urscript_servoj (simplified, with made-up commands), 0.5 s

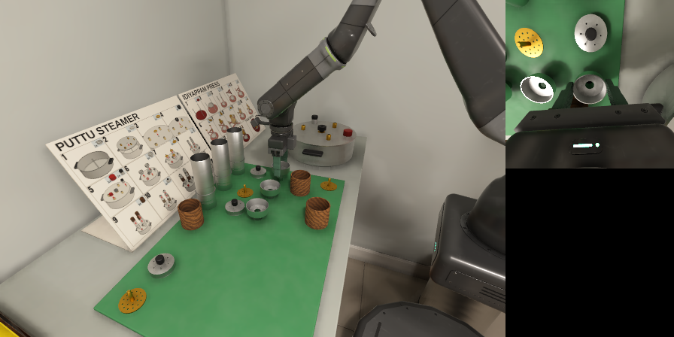R joints -6 52 79 0 49 -7, 612 -6 56, 0 0 -100, 23 -97 0, 59. Torso joints 457. Base. Camera 254 604 468, 53 -68 -50, -80 -59 -4
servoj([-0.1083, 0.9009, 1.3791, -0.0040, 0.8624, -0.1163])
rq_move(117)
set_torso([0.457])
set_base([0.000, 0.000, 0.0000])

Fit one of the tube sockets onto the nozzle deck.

servoj([-0.0236, 0.7563, 1.3469, -0.0037, 1.0390, -0.2019])
rq_move(141)
set_base([0.000, 0.000, -0.0004])
